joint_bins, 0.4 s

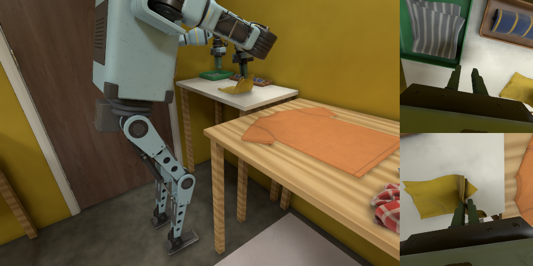R joints 79 16 -71 87 57 -104 65, 491 -79 894, 3 -14 -99, -2 -99 14, 8. L joints 78 29 -54 68 59 -97 27, 589 271 898, 0 0 -100, -2 -100 0, 26. Torso joints 476. Base. Camera -293 -889 1127, 46 77 -44, 84 -54 -6

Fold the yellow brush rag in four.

147 100 102 105 131 129 146 14 128 128 128 128 128 128 128 59 128 128 128 128
